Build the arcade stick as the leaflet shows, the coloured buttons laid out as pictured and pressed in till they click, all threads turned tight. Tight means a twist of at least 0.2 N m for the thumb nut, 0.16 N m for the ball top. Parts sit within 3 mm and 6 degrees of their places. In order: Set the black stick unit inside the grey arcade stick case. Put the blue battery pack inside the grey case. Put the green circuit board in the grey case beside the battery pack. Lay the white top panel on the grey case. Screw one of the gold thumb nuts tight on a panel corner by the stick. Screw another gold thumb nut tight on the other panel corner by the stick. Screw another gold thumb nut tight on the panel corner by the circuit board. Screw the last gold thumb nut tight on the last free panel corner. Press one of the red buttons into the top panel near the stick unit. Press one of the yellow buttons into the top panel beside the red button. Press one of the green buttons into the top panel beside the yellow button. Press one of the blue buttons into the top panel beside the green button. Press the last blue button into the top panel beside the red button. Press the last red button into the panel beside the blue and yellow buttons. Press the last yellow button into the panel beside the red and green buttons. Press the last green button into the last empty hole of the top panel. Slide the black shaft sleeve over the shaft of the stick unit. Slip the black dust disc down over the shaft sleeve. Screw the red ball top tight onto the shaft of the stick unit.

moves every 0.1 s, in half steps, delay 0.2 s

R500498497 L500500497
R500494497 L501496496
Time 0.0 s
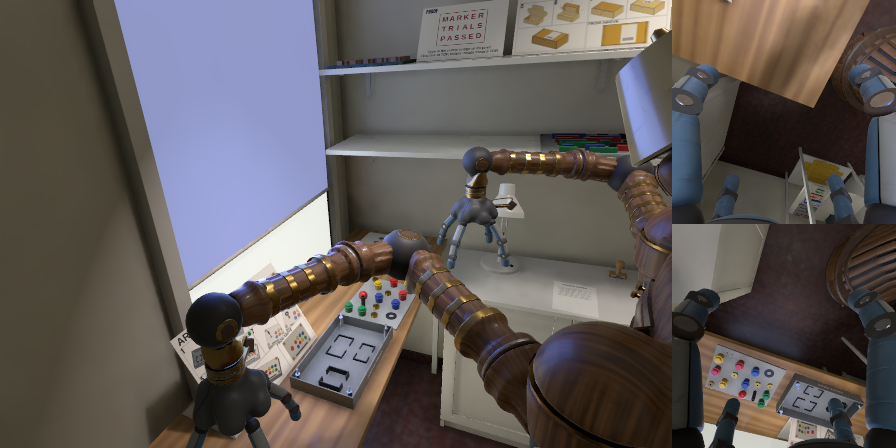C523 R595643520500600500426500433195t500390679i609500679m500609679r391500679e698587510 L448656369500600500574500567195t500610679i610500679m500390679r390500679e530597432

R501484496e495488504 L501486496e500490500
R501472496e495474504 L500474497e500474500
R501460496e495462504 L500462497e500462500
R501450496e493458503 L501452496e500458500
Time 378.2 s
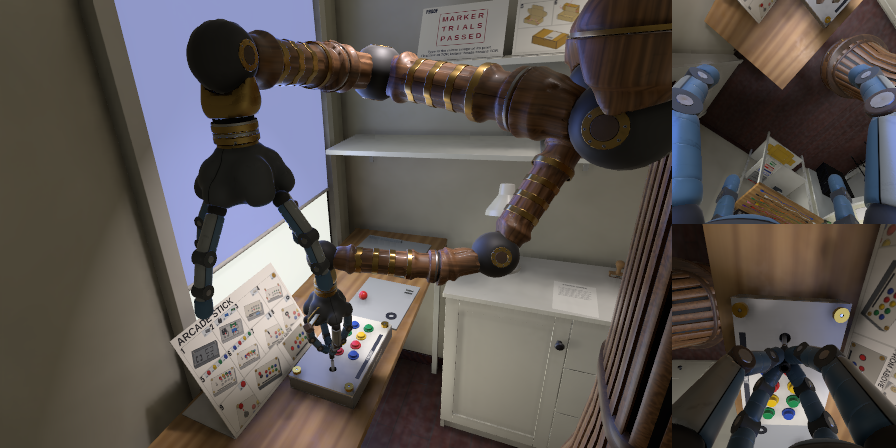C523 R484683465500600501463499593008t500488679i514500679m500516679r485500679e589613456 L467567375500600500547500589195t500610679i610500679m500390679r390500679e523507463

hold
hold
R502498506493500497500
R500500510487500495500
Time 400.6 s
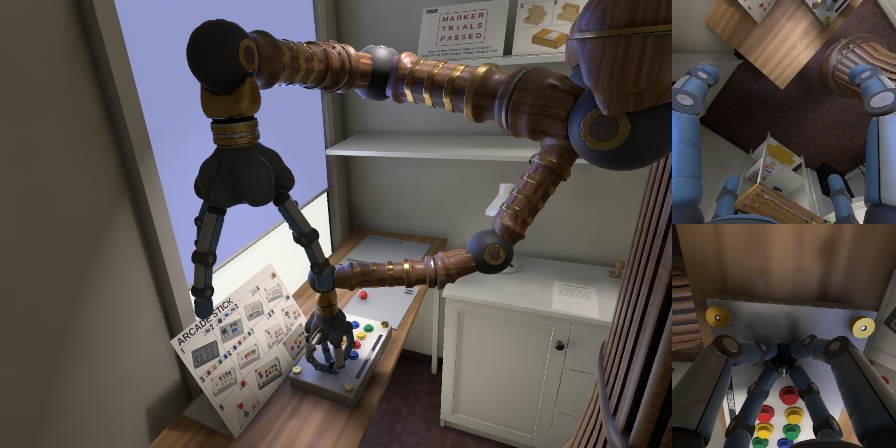C523 R483699467500600500461500592031t500474679i526500679m500525679r475500679e587613460 L467567375500600500547500589195t500610679i610500679m500390679r390500679e523507463

R503494501
R503478501
R504462499
R504452499e497494488
R505448504500498500500t500498500i502500500m500502500r498500500
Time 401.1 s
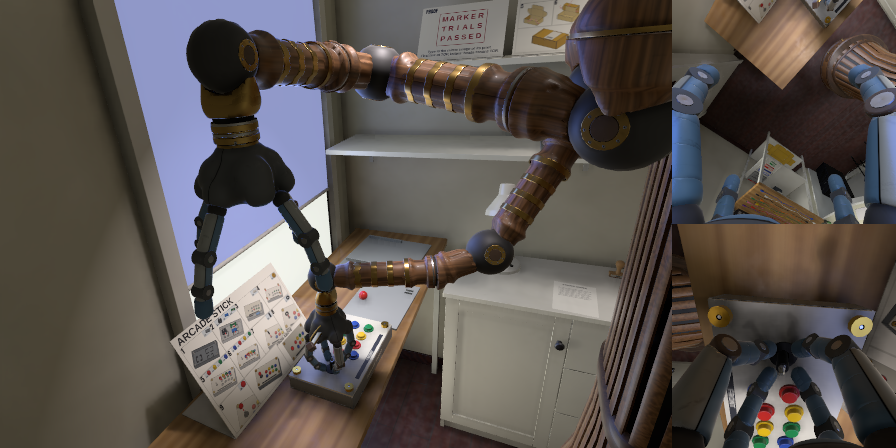C523 R483697467500600500461500592034t500473679i527500679m500527679r473500679e587613460 L467567375500600500547500589195t500610679i610500679m500390679r390500679e523507463

R508456523500484500500t500495500i505500500m500505500r496500500
R515472548500468500500m500504500r496500500
R522490575499452498500
R526502591501438497500
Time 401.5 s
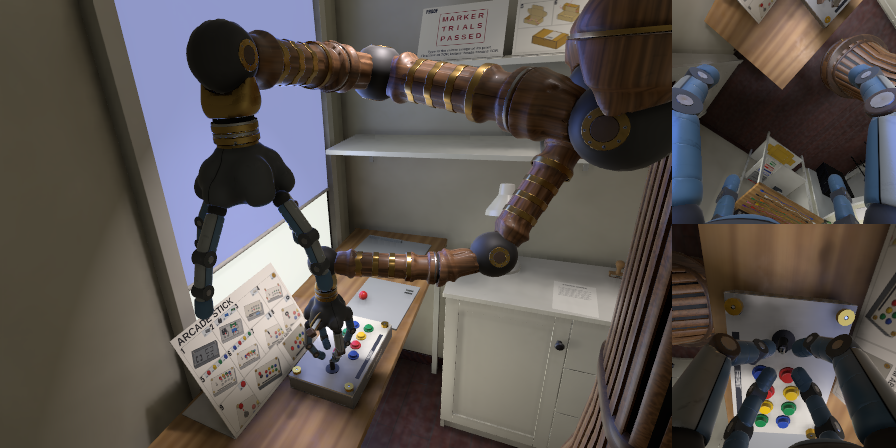C523 R484687468499600500456500590037t500471679i528500679m500528679r472500679e589614459 L467567375500600500547500589195t500610679i610500679m500390679r390500679e523507463

R528508599502432499500
R530508598500430500500
R530508598500430500500
R528506599500432500500
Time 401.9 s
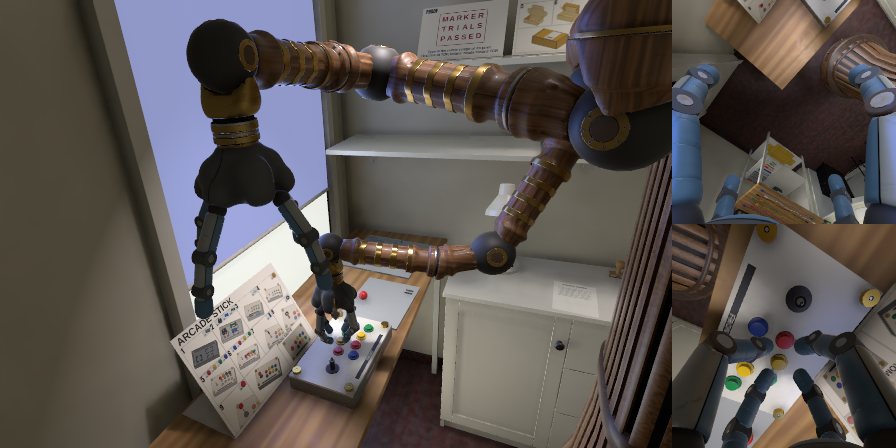C523 R488686487500600500422500563043t500468679i531500679m500531679r469500679e592619468 L467567375500600500547500589195t500610679i610500679m500390679r390500679e523507463

R528506599500432500500
R530508598500432500500
R530508598500430500500e500500539
R528506599500430500500
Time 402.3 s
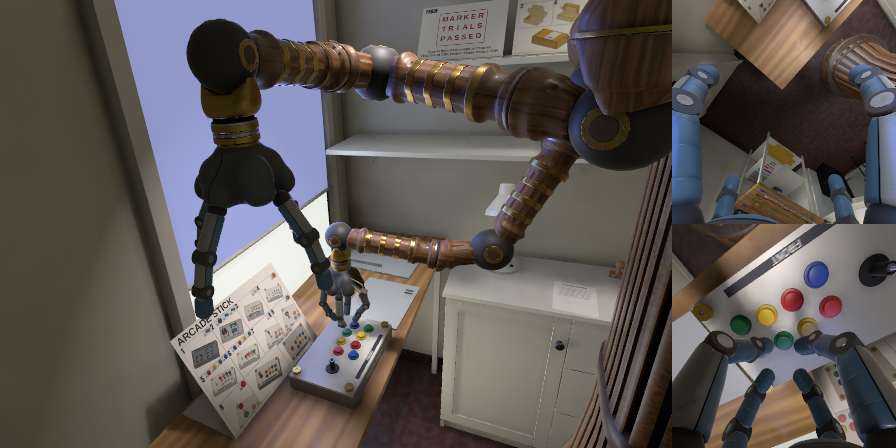C523 R494688508500600500401500514043t500468679i531500679m500531679r469500679e595622479 L467567375500600500546500589195t500610679i610500679m500390679r390500679e522507462

R527506597500432500500
R530508598503432501500
R530508598503430501500
R529508596500430500500
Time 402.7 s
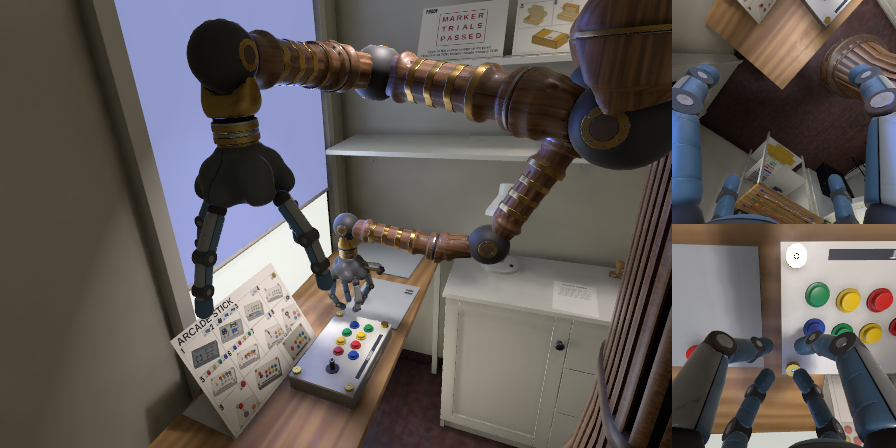C523 R501690530500600499407500462043t500468679i531500679m500531679r469500679e597622489 L467567375500600500547500589195t500610679i610500679m500390679r390500679e523507463

R529506596500432500500
R529506596501434502500
R526512589501438502500
R522518575501446502500
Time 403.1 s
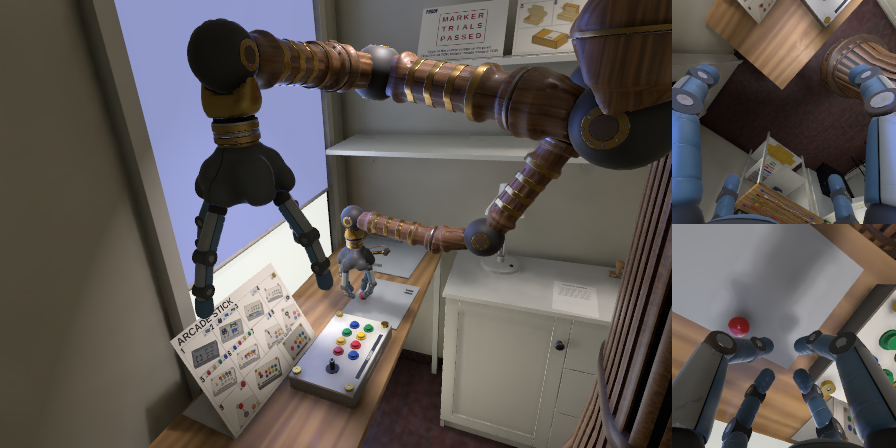C523 R507692551501600499439500420043t500468679i531500679m500531679r469500679e597622499 L467567375500600500547500589195t500610679i610500679m500390679r390500679e523507463

R516528545503466501500
R507530517503486501500
R504520502
hold
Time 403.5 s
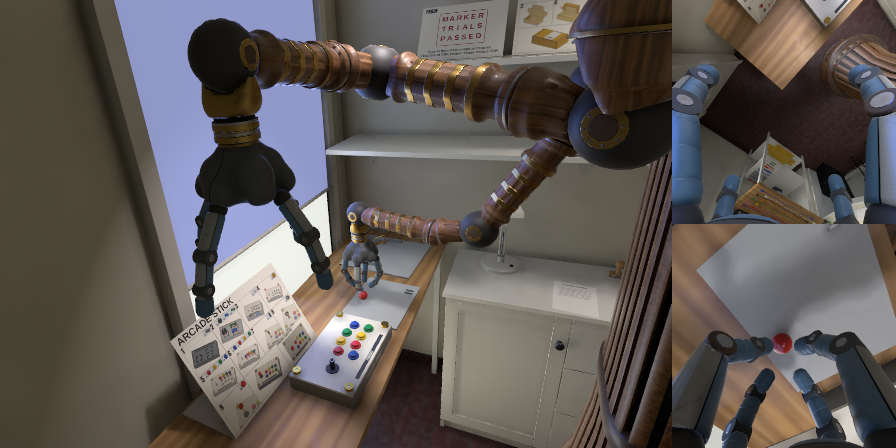C523 R511697568500600499474499403043t500468679i531500679m500531679r469500679e597620508 L467566376500600500547500589195t500610679i610500679m500390679r390500679e523507463

hold
hold
hold
hold
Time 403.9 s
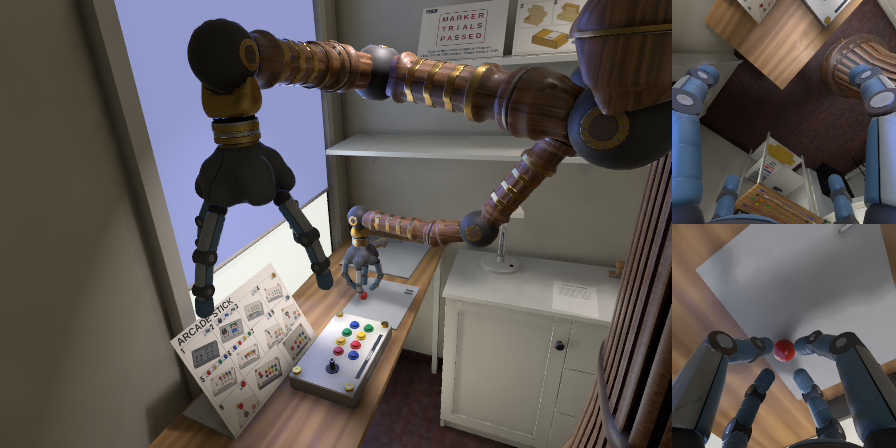C523 R512700568500600500475500403043t500468679i532500679m500531679r469500679e597620508 L467567375500600500547500589195t500610679i610500679m500390679r390500679e523507463

R501498497
hold
R501498497
hold
hold
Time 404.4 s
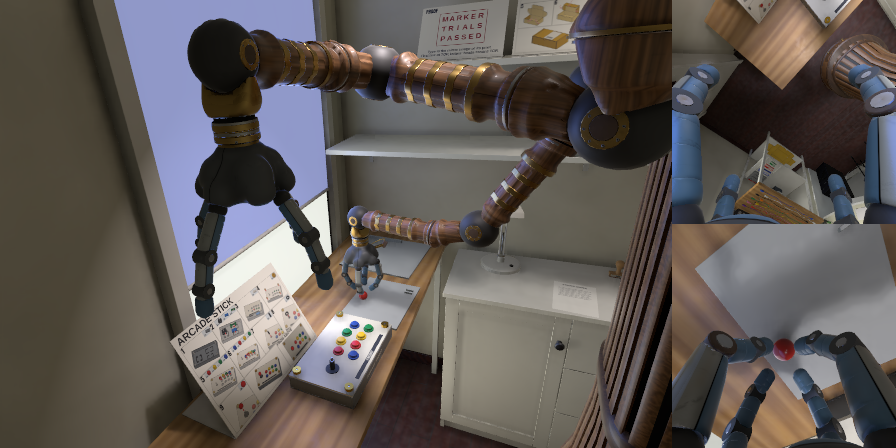C523 R511700568500600500475500403043t500468679i532500679m500531679r469500679e597620508 L467567375500600500547500589195t500610679i610500679m500390679r390500679e523507463

hold
R502510499
R502522499
R502526499
R502524499
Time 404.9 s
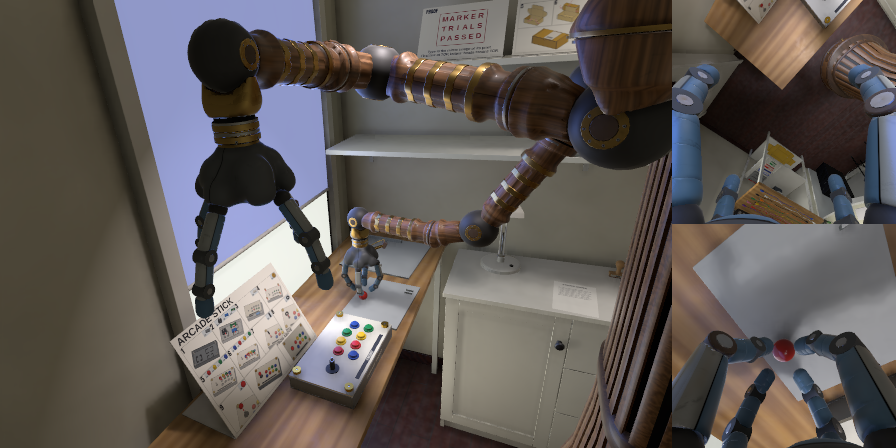C523 R511702568501600500475500403043t500468679i532500679m500531679r469500679e597620508 L467566375500600500547500589195t500610679i610500679m500390679r390500679e523507463

R502522499
R503518498
R504510499
hold
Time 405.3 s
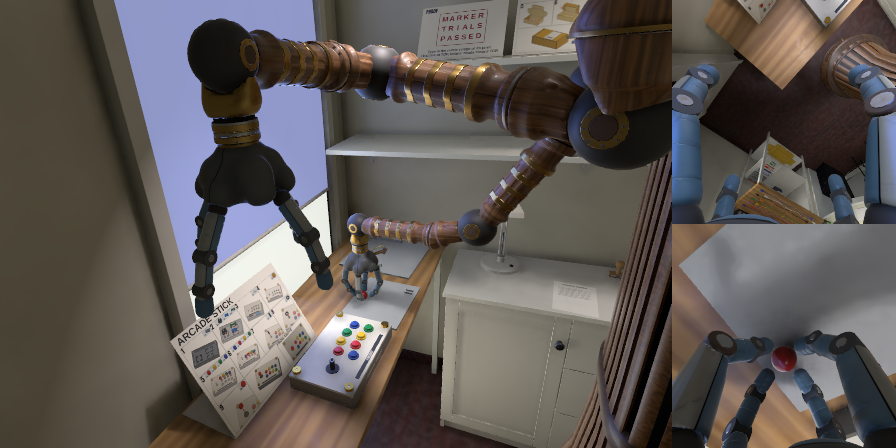C523 R511707568501600500475500403043t500468679i532500679m500531679r469500679e596619509 L467567375500600500547500589195t500610679i610500679m500390679r390500679e523507463

R502498499
Rt500504500i497500500m500497500r503500500
R502498499t500506500i495500500m500495500r505500500
Rt500506500m500495500r505500500
Rt500506500i495500500m500495500r506500500
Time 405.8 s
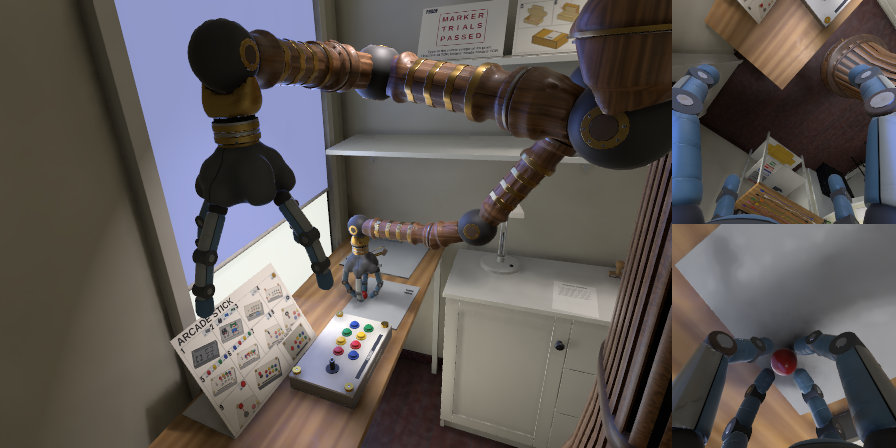C523 R511708568500600500475500403042t500469679i531500679m500530679r469500679e596619509 L467566375500600500546500589195t500610679i610500679m500390679r390500679e523507463

Rt500506500i495500500m500495500r506500500
Rt500501500i495500500m500498500r506500500
Rt500503498i498500498m500497498r503500498
Rt500506497i494500497m500492496r507500496
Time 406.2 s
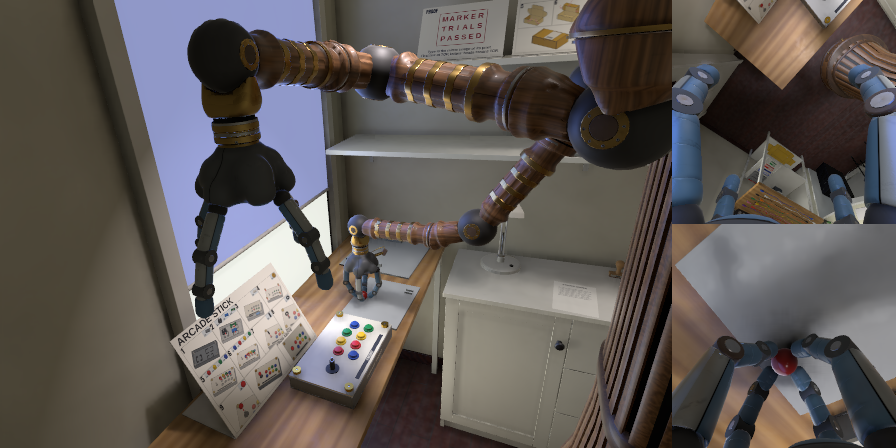C523 R511708568500600500475500403030t500476680i526500679m500526680r475500680e596619509 L467566375500600500547500589195t500610679i610500679m500390679r390500679e523507463

Rt500509495i489500494m500488494r511500493
Rt500510495i488500494m500487493r513500493
Rm500487494r512500494
hold
